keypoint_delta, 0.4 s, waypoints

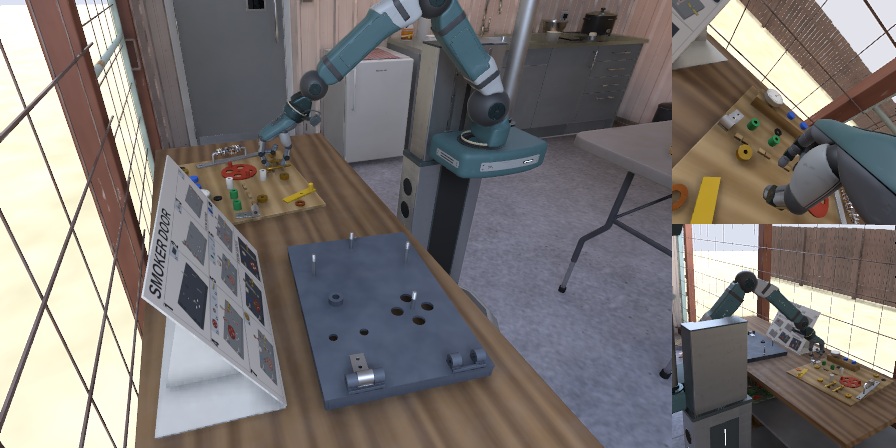R -166 471 1073, -2 100 5, -98 -1 -19, 17, tips 15 24 124, 16 69 125, 7 44 74. Base. Camera 581, 1 53 85, 100 -1 0

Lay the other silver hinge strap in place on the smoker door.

R456535394507500490500500482t500500500i500499500m500500500 B500500500
